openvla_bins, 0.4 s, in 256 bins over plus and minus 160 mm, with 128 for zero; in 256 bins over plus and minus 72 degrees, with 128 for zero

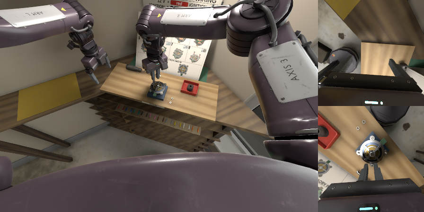R -19 -151 651, 0 50 86, -85 46 -27, 16. L -297 -173 650, 0 50 87, 32 -82 47, 110. Base. Camera 590, 0 -50 -86

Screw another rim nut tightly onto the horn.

162 151 111 128 89 61 44 128 128 128 128 128 128 255 128 128 128
